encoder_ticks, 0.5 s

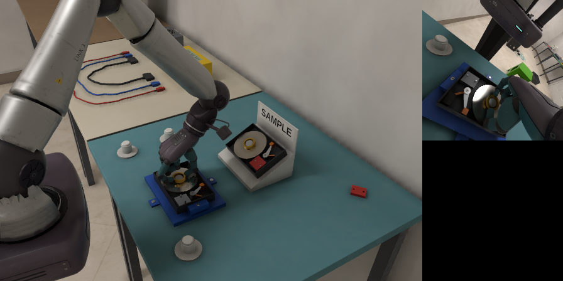R joints -43 54 -28 95 -149 -77 -5, 385 158 26, 1 0 -100, -100 -9 -1, 18, tips 17 24 107, 17 68 108, 6 45 64, -10 42 58, -22 41 52. Torso joints 676. Base. Camera 187 -552 668, 31 76 -58, 92 -38 -1
1554,2658,1727,3127,349,1171,1986,18,17,24,107,17,68,108,6,45,64,-10,42,58,-22,41,52,676,0,0,2048

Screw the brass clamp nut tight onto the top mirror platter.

1615,2640,1712,3183,529,1198,2137,2,18,34,103,19,55,102,6,45,63,-10,43,57,-22,42,51,676,0,0,2048
